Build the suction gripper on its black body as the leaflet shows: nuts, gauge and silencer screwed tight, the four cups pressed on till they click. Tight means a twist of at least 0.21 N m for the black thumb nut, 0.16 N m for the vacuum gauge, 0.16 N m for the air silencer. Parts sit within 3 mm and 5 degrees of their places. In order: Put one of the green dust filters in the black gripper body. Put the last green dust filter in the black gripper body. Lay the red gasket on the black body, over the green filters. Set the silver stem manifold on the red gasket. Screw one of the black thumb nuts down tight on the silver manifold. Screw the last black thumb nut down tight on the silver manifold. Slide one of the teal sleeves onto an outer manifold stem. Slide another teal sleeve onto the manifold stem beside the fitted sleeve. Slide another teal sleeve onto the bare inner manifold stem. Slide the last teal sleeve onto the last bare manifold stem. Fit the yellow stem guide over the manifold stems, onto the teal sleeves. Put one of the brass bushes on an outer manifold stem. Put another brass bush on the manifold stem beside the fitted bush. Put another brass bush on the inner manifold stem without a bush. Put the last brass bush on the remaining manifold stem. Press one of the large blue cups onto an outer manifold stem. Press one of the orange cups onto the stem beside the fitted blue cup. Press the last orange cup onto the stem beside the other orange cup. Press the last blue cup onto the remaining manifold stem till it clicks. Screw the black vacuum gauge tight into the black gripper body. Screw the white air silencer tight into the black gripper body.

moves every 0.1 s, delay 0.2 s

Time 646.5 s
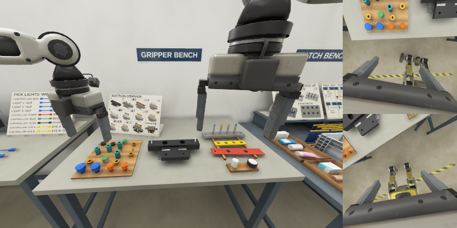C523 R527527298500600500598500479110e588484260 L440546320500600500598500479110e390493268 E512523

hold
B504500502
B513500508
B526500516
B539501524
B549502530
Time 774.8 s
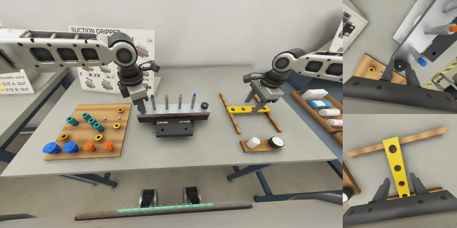C552 R590598341500600500495500600054e618523278 L469584326500600500544500410041e404519296 E497552

L500499500e501495500
L500491500
L499484500
L492485499500498500500
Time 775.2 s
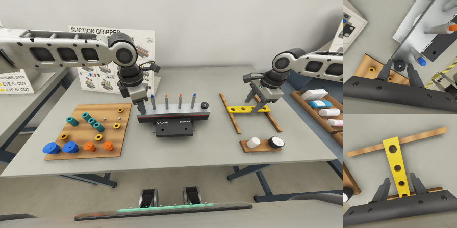C552 R590598341500600500495500600054e618523278 L469584326500600500543500410041e404517296 E497552

L483490499500495500500
L467494498500491500500
L454498497500487500500
L446502497500485500500
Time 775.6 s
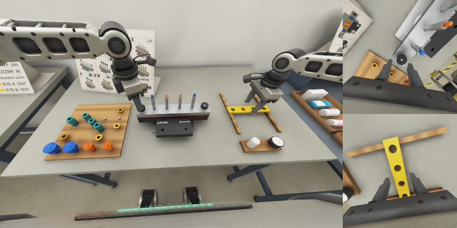C552 R590598341500600500495500600054e618523278 L464578326500600500548500412041e398516292 E497552

L444504497500485500500e467504466
L444505496499485501500e470504465
L445506497500484501500e474505465
L444508497500484500500e478507466
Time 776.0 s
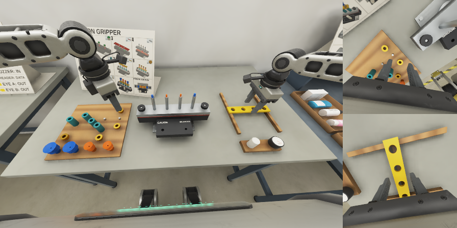C552 R590599341500600500495500600054e618523278 L441579324501600500566500425041e383518277 E497552

L444508497500485500500
L444509496500485500500
L446511497500485501497
L451512497500486501500
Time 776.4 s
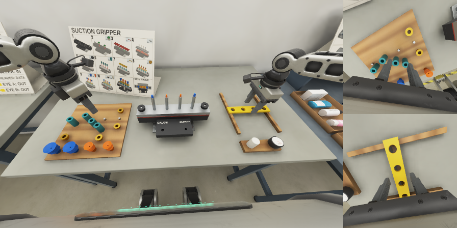C552 R590599341500600500495500600054e618523278 L416583323501600500582500442041e374522262 E497552

L459512497499489500500
L470511498500492500500
L480511499500495501500
L490511500500497501500
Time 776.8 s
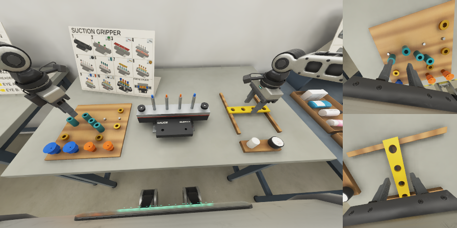C552 R590599341500600500495500600054e618523278 L397588321501600500591499459038e371524254 E497552

L497511500
L500507500
hold
hold
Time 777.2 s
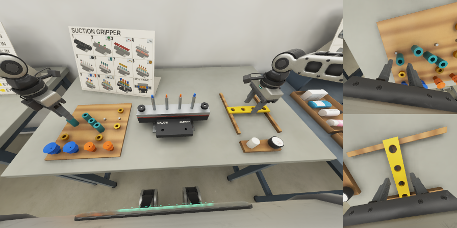C552 R590599341500600500495500600054e618523278 L393592321500600500593500462038e371525253 E497552

hold
hold
L500509501
L500518501
L500519500
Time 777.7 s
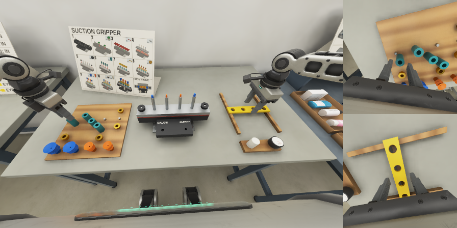C552 R590599341500600500495500600054e618523278 L393594321500600500593500462038e371526254 E497552

L500514500
L500508500
hold
hold
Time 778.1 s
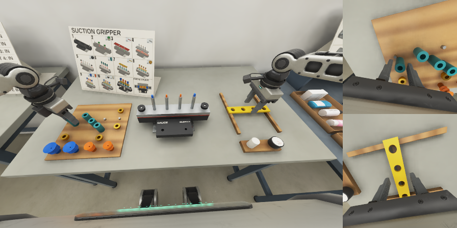C552 R590599341500600500495500600054e618523278 L393600321500600500593500462038e372527255 E497552

L501500500500500500480
hold
L500500500
hold
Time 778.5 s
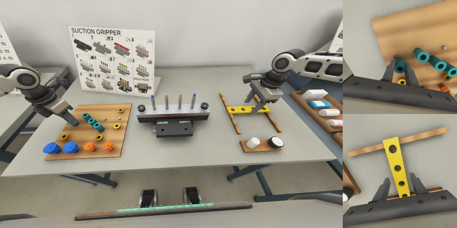C552 R590599341500600500495500600054e618523278 L393600321500600500593500462024e372527255 E497552

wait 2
L500490500500500500490
Re500500499 L501481500e499493497
L507475500e500492499
L515473501e501492502
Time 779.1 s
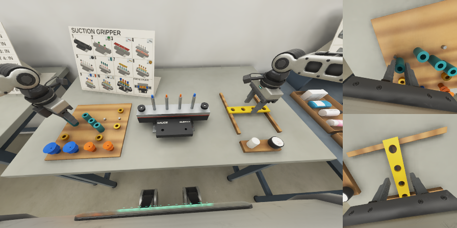C552 R590599341500600500495500600054e618523278 L393598321500600500593500462024e371526254 E497552

L528471502
L539469502
L545470502
L548473503
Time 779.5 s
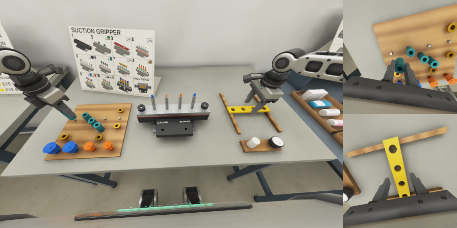C552 R590598341500600500495500600054e618523278 L402585322500600500593500462024e373522258 E497552

L550476503
L551478503e516483528
L552479503
L552480503
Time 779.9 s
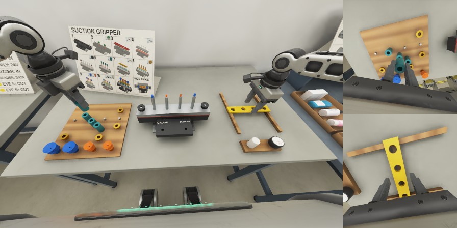C552 R590598341500600500495500600054e618523278 L423574323500600500593500462024e378516269 E497552

L552481503
L552482503
L553484503
L553485503e536483527
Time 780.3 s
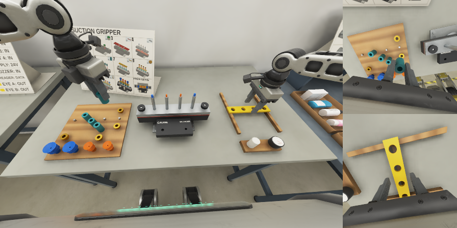C552 R590598341500600500495500600054e618523278 L445565324499600500593501462024e390510283 E497552

L554485503
L554486503
L554487503
L554489503
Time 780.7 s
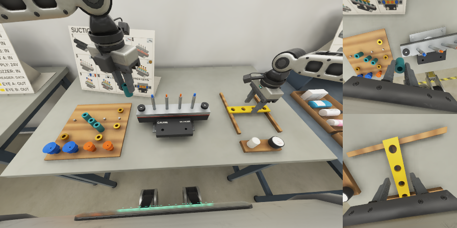C552 R590598341500600500495500600054e618523278 L469558326499600500593500462024e407504295 E497552

L554490503e547492515
L554492503e549492511
L555495503e551495508
L553498503e550498505
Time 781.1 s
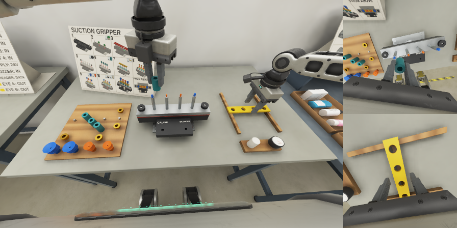C552 R590598341500600500495500600054e618523278 L492554327499600499593500462024e428501302 E497552

L546502503
L537507503
L524513502
L513515501
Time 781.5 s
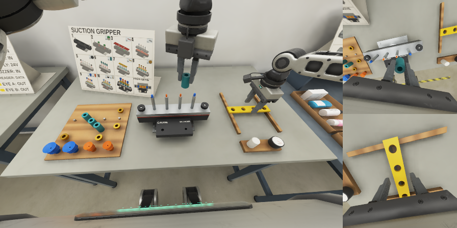C552 R590598341500600500495500600054e618523278 L514554328499600499593500462024e448501303 E497552

L505514501
L502512500
L500507500
hold
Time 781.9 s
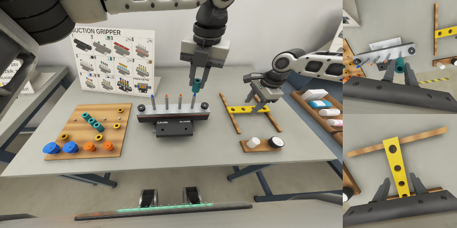C552 R590598341500600500495500600054e618523278 L519560329500600500593500462024e451505304 E497552

hold
L500500500
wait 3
L500503500
L500507500
L500508500
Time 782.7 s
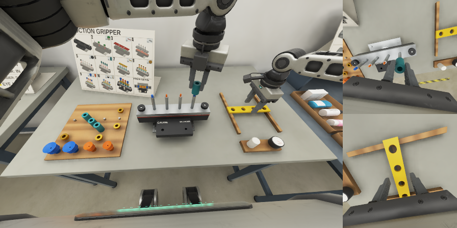C552 R590598341500600500495500600054e618523278 L519561329500600500593500462024e451505304 E497552

L500508500
L500507500
L500506500
L500504500
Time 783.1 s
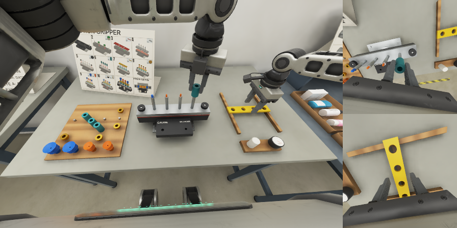C552 R590598341500600500495500600054e618523278 L519564329500600500593500462024e451507305 E497552

hold
hold
hold
L500510500
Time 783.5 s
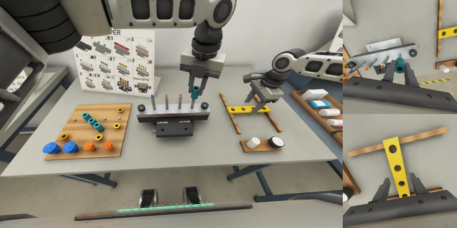C552 R590598341500600500495500600054e618523278 L519566329500600500593500462024e451508305 E497552

L500521500
L500528500e500510502
L500528500
L500523500
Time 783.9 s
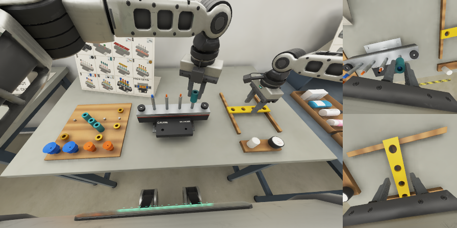C552 R590598341500600500495500600054e618523278 L519573329500600500593500462024e451511306 E497552

L500517500
L500509500
hold
hold
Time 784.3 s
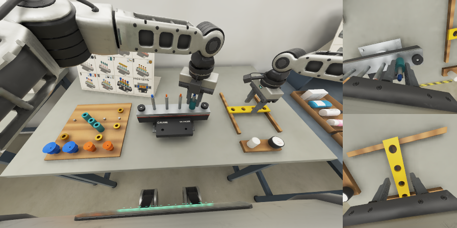C552 R590598341500600500495500600054e618523278 L519581329500600500593500462024e452515306 E497552

L500500500500500500513
hold
hold
hold
L500493500
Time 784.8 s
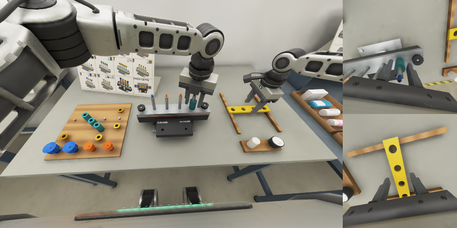C552 R590598341500600500495500600054e618523278 L519581329500600500593500462037e451515306 E497552

L500481500
L498469500
L494463500500499500500
L489464500e488480496
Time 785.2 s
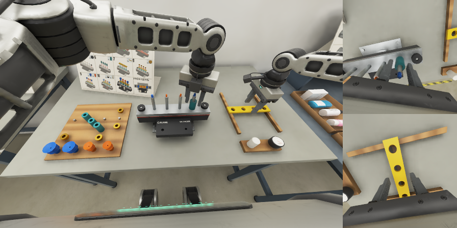C552 R590598341500600500495500600054e618523278 L519575329500600500593500462037e451511306 E497552

L482469500500498500500e483481496
L471475499500497500500e473484496
L461482499500495500500e463489496
L453489500500494500500e456493494
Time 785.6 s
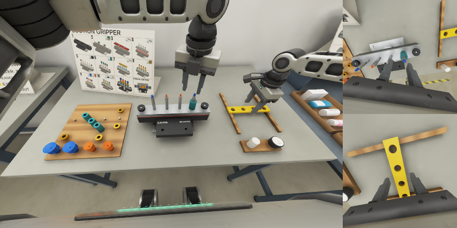C552 R590598341500600500495500600054e618523278 L513561329500600500593500464037e443503304 E497552

L448496500499494500500e452498492
L445503499499494500500e450502489
L444508499500494500500e451504486
L444511499500494501500e453507483
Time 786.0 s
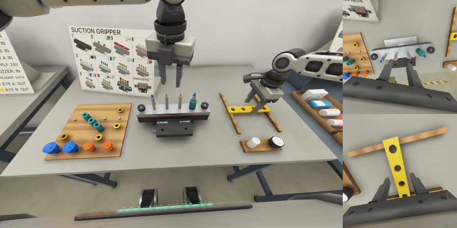C552 R590598341500600500495500600054e618523278 L492557328500600500596500472037e422502300 E497552

L445514499499494501500e456509481
L446516499499494500500
L446517499500494500500
L446518499500494501500
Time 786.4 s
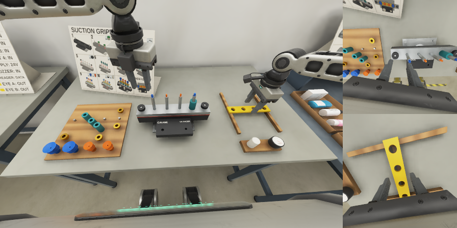C552 R590598341500600500495500600054e618523278 L468562328500600500598500481037e402506292 E497552

L447520499500494501500
L448521499500494500500e470512472
L448522499500494500500
L448522500500494501500
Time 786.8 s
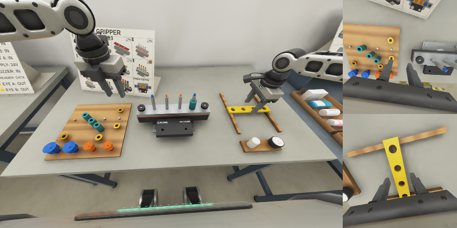C552 R590598341500600500495500600054e618523278 L445570327500600500600500490037e387512280 E497552

L449524500500494501500
L451524499500495500500
L454524499500495500500
L461521500500496501500
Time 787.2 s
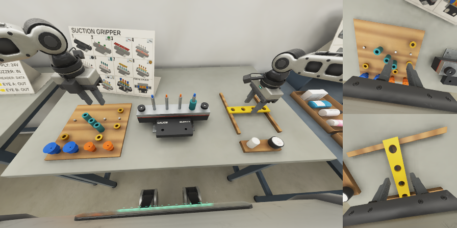C552 R590599341500600500495500600054e618523278 L422581327500600500600500499037e378519268 E497552

L472517499500497501500
L483514499500498500500
L493512500e500501500
L499509500e501499502
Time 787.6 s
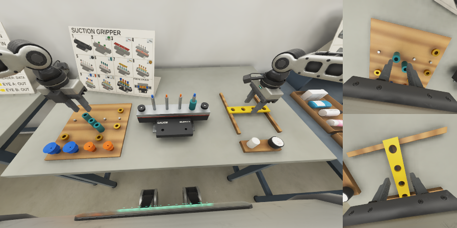C552 R590599341500600500495500600054e618523278 L407589326500600500600500504037e375523263 E497552

hold
hold
hold
L500500501
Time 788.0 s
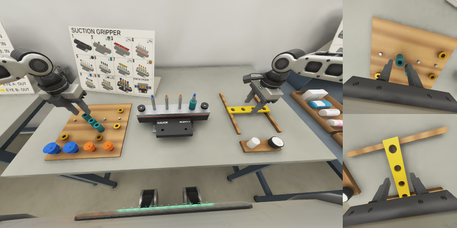C552 R590599341500600500495500600054e618523278 L406592326500600500600500505037e375522263 E497552

hold
L500500500
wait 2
L500509500
L500518500
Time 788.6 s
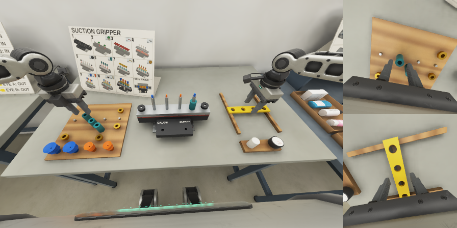C552 R590599341500600500495500600054e618523278 L406592327500600500600500505037e375522263 E497552

L500520500
L500515500
L500508499
hold
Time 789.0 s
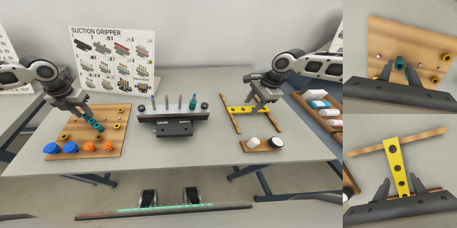C552 R590599341500600500495500600054e618523278 L407599327500600500600500505037e375525264 E497552

hold
L499500500500500500480
hold
hold
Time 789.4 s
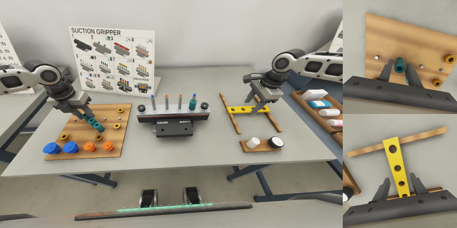C552 R590599341500600500495500600054e618523278 L406600326500600500600500505032e375525264 E497552

hold
hold
L500500500500500500492
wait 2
L500490500
L501480500
L507473500
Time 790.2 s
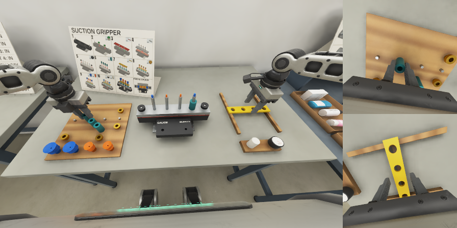C552 R590599341500600500495500600054e618523278 L406600326500600500600500505024e375525264 E497552

L515470500
L527467501e506486510
L537466501
L543467501
